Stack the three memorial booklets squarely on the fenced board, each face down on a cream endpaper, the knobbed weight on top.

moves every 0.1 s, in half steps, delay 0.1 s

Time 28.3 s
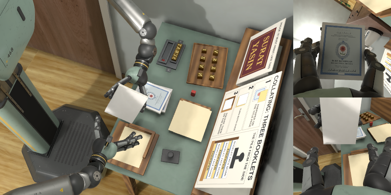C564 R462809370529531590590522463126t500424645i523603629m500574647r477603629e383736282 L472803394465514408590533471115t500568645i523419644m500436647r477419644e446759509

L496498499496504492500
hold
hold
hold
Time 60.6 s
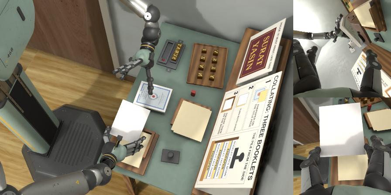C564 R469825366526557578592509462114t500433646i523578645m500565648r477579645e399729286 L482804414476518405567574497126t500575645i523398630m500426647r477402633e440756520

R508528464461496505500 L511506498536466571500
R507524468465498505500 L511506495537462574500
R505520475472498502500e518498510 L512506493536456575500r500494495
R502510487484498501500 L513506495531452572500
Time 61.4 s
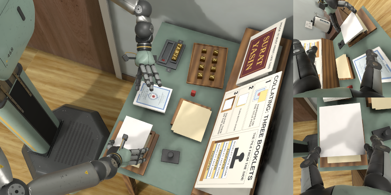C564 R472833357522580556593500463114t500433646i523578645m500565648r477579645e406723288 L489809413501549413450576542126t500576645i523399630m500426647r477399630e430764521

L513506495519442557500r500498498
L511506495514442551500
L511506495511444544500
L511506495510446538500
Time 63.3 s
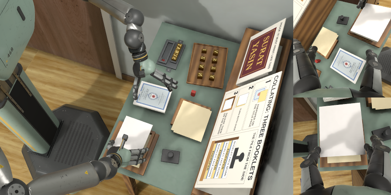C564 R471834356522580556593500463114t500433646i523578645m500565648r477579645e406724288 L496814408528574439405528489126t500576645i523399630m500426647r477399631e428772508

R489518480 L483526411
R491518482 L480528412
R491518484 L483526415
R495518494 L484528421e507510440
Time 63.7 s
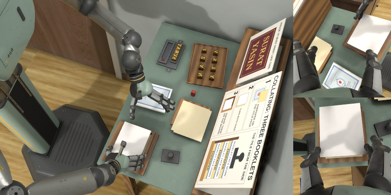C564 R470838351522580556593500463114t500433646i523578645m500565648r477579645e405726288 L493821388528575440404528490126t500576645i523399630m500426647r477399631e429778494

R500514500 L486534428e507506447
R502510504 L493544447
R501510503 L493550464
R498506503 L495542482
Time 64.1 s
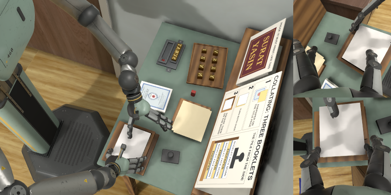C564 R470842350522580556593500463114t500433646i523578645m500565648r477579645e405728289 L491829372528575440405528490126t500576645i523399630m500426647r477399631e430780482

R498502503t500520503m500467502r500499500 L497530498
Rt500507501m500489502 L496516502
Rt500499500m500500501r500501500
R499498502m500500501r500501500
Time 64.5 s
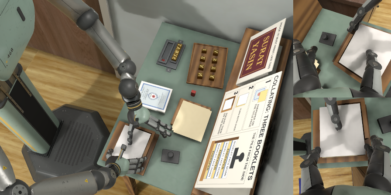C564 R469844351522580556593500463115t500433646i523578645m500566648r477578645e405729290 L491837369528575440405528490126t500576645i523399630m500426647r477399631e429780479

Rt500499501m500500501
hold
Rt500499500m500499500
hold
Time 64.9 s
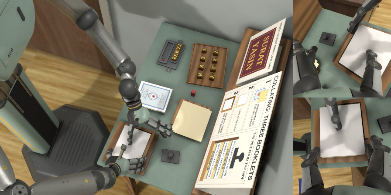C564 R470844351522580556593500463120t500430646i523578645m500568648r477580645e405729290 L491837369529575440405528490126t500576645i523399630m500426647r477399631e429780479

Rt500497500m500503500
R499494502t500495500i500511494m500505500r500510494
R499488502t500496499i500516491m500505499r500513492
R499474502t500498499i500516490r500514492 Li500498498
R499454502i500513491r500513491
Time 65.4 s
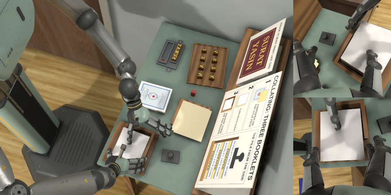C564 R469843351522580556593500463126t500426646i523587641m500573648r477587641e405729289 L491837369528575440404528490126t500576645i523399631m500426647r477399631e429780479

R499436502i500510493r500510492e492460483
R499430502i500507495r500507494e492456483
R498454503
hold
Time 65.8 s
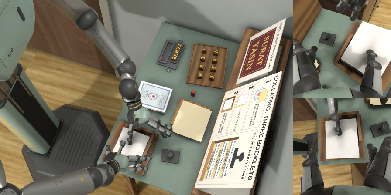C564 R470830350523580556593500463126t500425645i523601631m500573647r477600631e402721285 L491837369529575440405528490126t500576645i523399631m500426647r477399631e429780479

Ri500501499
hold
hold
L499498502
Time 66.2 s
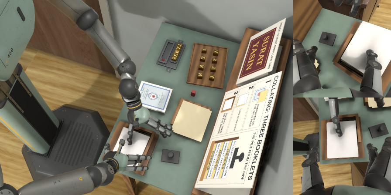C564 R470829351522580556593500463126t500425645i523602630m500573647r477602630e402720285 L491837369529575440405528490126t500576645i523399631m500426647r477399631e429780479

hold
R499498502
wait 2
R497498498493500503500t500502500m500499500
R495498494487500505500t500506500m500495500
R495498494484500506500t500509500m500492500
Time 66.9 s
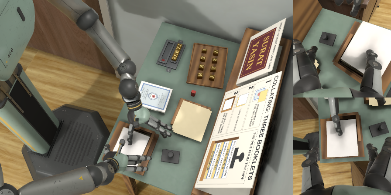C564 R469829350521582553593500463126t500426645i523602629m500572647r477602630e402719285 L491837369529575440405528490126t500576645i523399631m500426647r477399631e429780479

R495498494484500506500t500510500m500491500
R495498494484500506500t500510499m500490499
R495500494484500506500t500508499m500490499
R496498492485500507500t500507500m500490500
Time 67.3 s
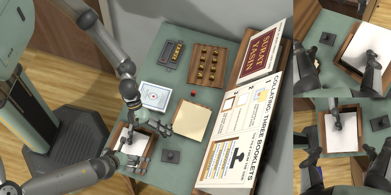C564 R468829348518588543593500463104t500438645i523602629m500560647r477602630e405717286 L491837369529575440405528490126t500576645i523399631m500426647r477399631e429780479

R496498492485500507500t500506500m500490500
R496498492484500506500t500506500m500489500
R495498494484500506500t500507500m500489500
R495500494484498506500t500508500m500495500e521498515
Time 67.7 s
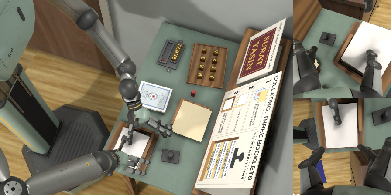C564 R467829345513594533593500463084t500445645i523602629m500547647r477602630e409715288 L491837369529575440405528490126t500576645i523399631m500426647r477399631e429780479

R493500493483498508500t500509500m500495500e517506514
R495500494483500508500t500509500e519504515
R493500493485500507500t500501500m500499500e526494518
R494500491484500506500t500503500i500498502m500489499r500499501e525494517
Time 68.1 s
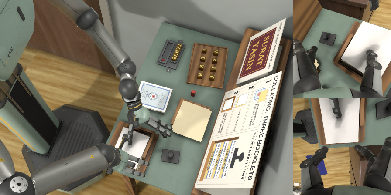C564 R466830343508597521593500463070t500454645i523602629m500541647r477602630e413715291 L491837369529575440405528490126t500576645i523399631m500426647r477399631e429780479

R495500494484500506500t500498500i500500499m500499500r500501499e522504517
R495502494485500507500t500502500e519510518
R496506495487500505500t500504500r500501499e520514521
R496512495488500504500
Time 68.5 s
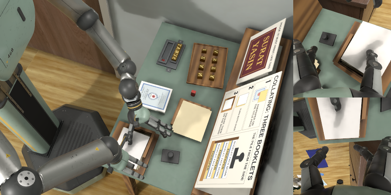C564 R466830341504599510593500463067t500454645i523599632m500539647r477603629e417715294 L491837369529575440405528490126t500576645i523399631m500426647r477399631e429781479

R495518497491500503500t500504500i500503497m500494500r500499501
R497518498491500503500t500511499i500501499m500481497r500495504
R496522499492500504500t500501500i500504496m500500499r500500501
R496532499t500499500i500504496m500507501r500501499e507530515
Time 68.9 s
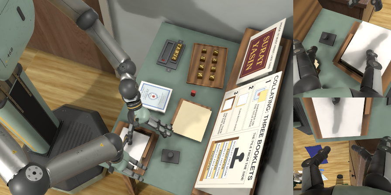C564 R465835339501600503593500463050t500461645i523597634m500529645r477600631e420717298 L491837369529575440405528490126t500576645i523399631m500426647r477399631e429780479

R497544501i500504496m500511501e498544511
R498544503e500542514
R498540506
R503524514
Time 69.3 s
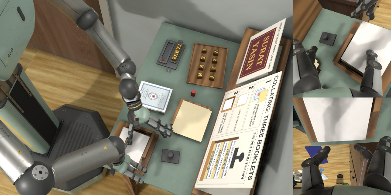C564 R465844339500600502593501463063t500459645i523597634m500540646r477602630e421725300 L491837369529575440405528490126t500576645i523399631m500426647r477399631e429780479

R505506521
R509498523i500504497
R507498522
R502498511
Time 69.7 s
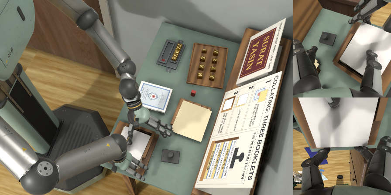C564 R466846343500600502593501463064t500458645i523598633m500540646r477602629e422728304 L491837369529575440405528490126t500576645i523399631m500426647r477399631e429780479

R498498499i500504496
hold
Ri500504497
Ri500502498
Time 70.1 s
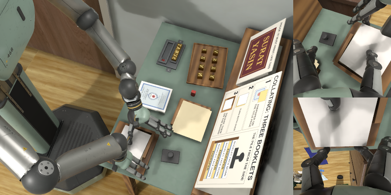C564 R467846344500600502593500463064t500458645i523599632m500540646r477602629e423728304 L491837369529575440405528490126t500576645i523399631m500426647r477399631e429780479

Ri500503497
hold
R497494501
R497480498
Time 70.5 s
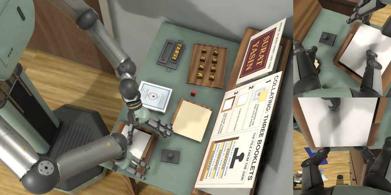C564 R466846344500600502593500463064t500458645i523602629m500540646r477602629e423728304 L491837369529574440405528490126t500576645i523399631m500426647r477399631e429780479

R496464495
R496456495501500498500
R497456498507500497500e489472478
R501460503517500492500
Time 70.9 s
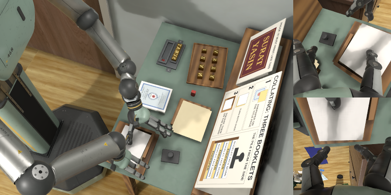C564 R466839342501600503593500463064t500458645i523603629m500540646r477602629e421724301 L491837369529574440405528490126t500576645i523399631m500426647r477399631e429780479

R502466508527500489500
R502468511532500488500
R502468511536500486500
R502468511535500485500
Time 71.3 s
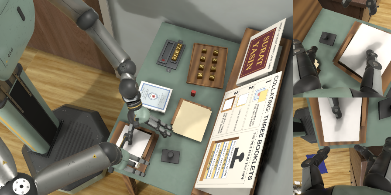C564 R467831345509597524593500463064t500458645i523603629m500540646r477602629e412721292 L491837369529574440405528490126t500576645i523399631m500426647r477399631e429780479

R502472511531500487500
R502482508519500494500
R502492504507500497500
hold
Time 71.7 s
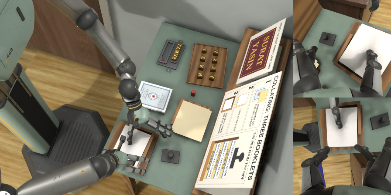C564 R468826347516590541593500464064t500458645i523603629m500540646r477602629e402721285 L491837369529575440405528490126t500576645i523399631m500426647r477399631e429780479

hold
hold
hold
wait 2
L505462521
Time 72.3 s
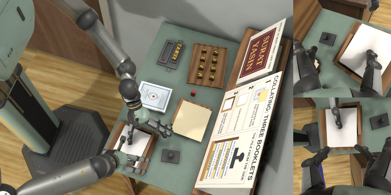C564 R468826347516590541593500464064t500458645i523603629m500540646r477602629e401721285 L491837369529575440405528490126t500576645i523399631m500426647r477399631e429780479

R503498507498500499500t500502500m500498500 L511428541500496500500
R525492524491500489500t500505500m500495500e524494511 L507432561498486503500
R547488542480498479500t500508500m500492500e539498522 L500452575494478505500
R557484551476498474500t500511500m500489500e546504529 L497476578493472507500e467504560
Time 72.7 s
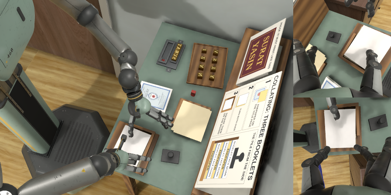C564 R470826348519590539593496463061t500459645i523603629m500538646r477602629e403721286 L492826376531574441405527485126t500576645i523399631m500426647r477399631e428780485

R560486553476498474500t500512500m500488500e552508538 L496490577493468507500
R558488549476498474500t500512500m500488500e552508541 L492496572493468507500
R558492549476498474500t500512500m500489500e553512546 L492498572493468507500
R558494549476498474500t500503500m500499500e554514552 L492498572494468505500
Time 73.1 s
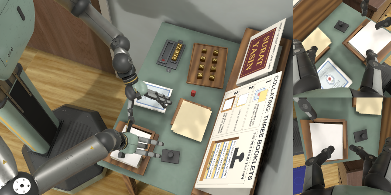C564 R484823359536590523590472468036t500472645i523603629m500525647r477602629e414722293 L491823393540573445410521462126t500576645i523399631m500426647r477399631e418781498

R560498551475498473500t500508498i500498502m500490497r500498502e556516560 L493496575494466505500
R558504549475498473500t500502500i500500501m500499500r500501500e553520565 L494496573493466507500
R557510551478498473500t500505500m500497501e547526569 L492498572493468507500
R557516548478498473500t500505498i500499501m500494498r500499500e544528574 L492498572494468505500
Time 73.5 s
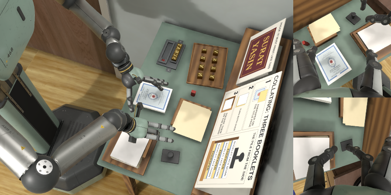C564 R498823370553584508583450476020t500479644i523602629m500517645r477602630e425725306 L490822410550573452422513439126t500576645i523399631m500426647r477399631e407780508

R556518546476498474500t500515494i500497503m500478491r500497503e542528580 L493496570494466505500
R549516541480498476500t500501501i500501499m500500501r500502498e535526577 L494496569493466507500
R541516535482498480500t500504499i500500499m500496499r500502498e526522569 L494498569494468508500
R529512525487500487500t500495503i500502498m500510505r500503497e519516554 L493498563495472507500
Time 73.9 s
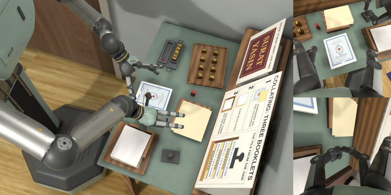C564 R510827380568573496572432487000t500488642i523601631m500506642r477600632e434731322 L489822426557573462439506421126t500576645i523399631m500426647r477399631e397778516

R517506514494500491500 L492498550495476504500
R508502506m500507502 L494498537498482503500
R500500500499500497500 L495496521499490502500
L499498509500494500500
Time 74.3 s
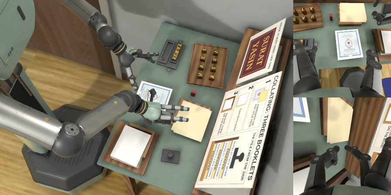C564 R516828384573567492567426492013t500484645i523603629m500515647r477602629e436733331 L488822438560574470454500411126t500576645i523399631m500426647r477399631e390775520

Rt500499500
hold
hold
hold
hold
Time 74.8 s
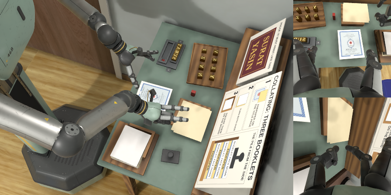C564 R516829384574567491566426492016t500483645i523603629m500516646r477602629e436733331 L488822439560574471457500410126t500576645i523399631m500426647r477399631e389775520

hold
hold
L497498498
R498496496 L495498497
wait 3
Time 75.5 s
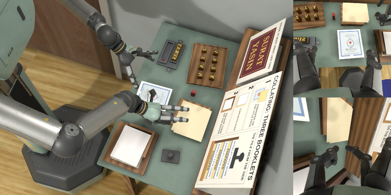C564 R516828384574567491566426492016t500483645i523603629m500516646r477602629e436733330 L487822439560574471457500410126t500576645i523399631m500426647r477399631e389775520

R493526503 L498498499
R491552506
R489556505
R493546503e498524528
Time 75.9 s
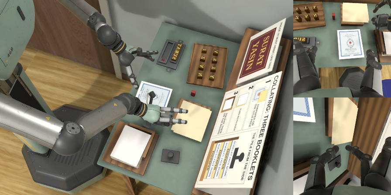C564 R515836385574567491567426492016t500483645i523603629m500516646r477602629e436737333 L487822439560574471457500410126t500576645i523399631m500426647r477399631e389775520

R494542501e498520528
R497536501
R505526496
R513514495
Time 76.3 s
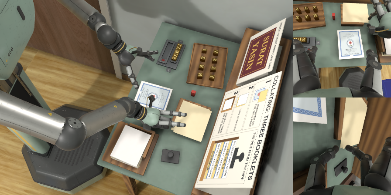C564 R514845385574567491567426492016t500483645i523603629m500516646r477602629e435742338 L487821439560574471457500410126t500576645i523399631m500426647r477399631e389775520

R519506494
R519498494
R512482496
R502470497498498499500t500502500m500499500
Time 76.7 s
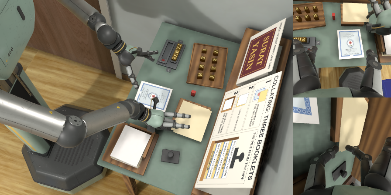C564 R519846384574567491567426492016t500483645i523603629m500516646r477602629e435744341 L487822439560574471457500410126t500576645i523399631m500426647r477399631e389775520

R497476498496490495500t500501500
R496488499492480490500t500504499i500496503m500494498r500497503
R494494498489476488500t500503500i500501500m500498500r500501500e501494488
R493496500491476489500t500505500i500501499m500497501e496500485
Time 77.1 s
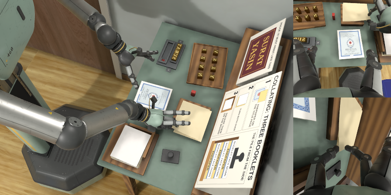C564 R519842384578563496563422502011t500485645i523601631m500513646r477602630e436740338 L487821439560574471457500410126t500576645i523399631m500426647r477399631e389775520

R494494498491476489500m500498501e495502487
R496492502492478487500t500504500m500496500e496504492
R497492501496486492500t500505500m500495500r500501499e493506488
R500490500m500495500e493506488
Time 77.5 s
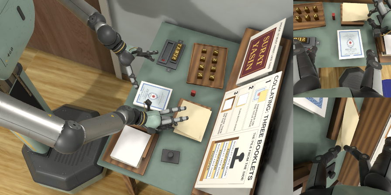C564 R518841385582556505555418517004t500489645i523602629m500510646r477602630e435740335 L487822439560574471457500410126t500576645i523399631m500426647r477399631e389775520

R500486500t500505500m500495500e495502489
R501484503501500498500t500505500m500495500e496504492
R512462508504502491500t500505500m500494500e492506487
R523440513507504486500t500506499m500493499e490508483
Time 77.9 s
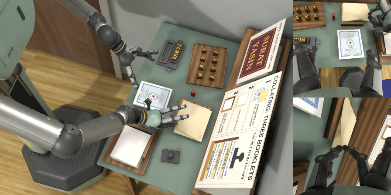C564 R519837385583555506553417517000t500492646i523602629m500508648r477601630e434740332 L487821439560574471457500410126t500576645i523399631m500426647r477399631e389775520

R526428515510506482500t500505498m500493497r500501499e493504485
R524432514507504483500t500509496i500496503m500487494r500499501
R514458507505502489500t500510496i500494505r500495504
R503484502i500494505r500494505
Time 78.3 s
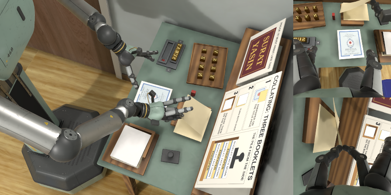C564 R525823389589545506544411511000t500493646i523600631m500508648r477600631e433740329 L487821439560574471457500410126t500576645i523399631m500426647r477399631e389776520

Ri500494505r500494505
R499498497i500494505r500494504
Ri500493504r500496503
Ri500493504r500498502
